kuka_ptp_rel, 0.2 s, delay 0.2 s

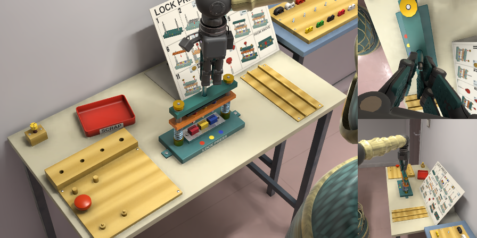R joints 119 47 65 111 107 81 -2, 686 -193 214, -1 0 -100, 87 -49 -1, 11. Torso joints 576. Base. Camera -97 509 1117, 56 -43 -71, -61 -79 0

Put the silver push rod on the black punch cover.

PTP_REL {A1 -0.50, A2 -0.05, A3 -0.41, A4 0.20, A5 -0.59, A6 -0.70, A7 0.20}
GRIP(7.2)
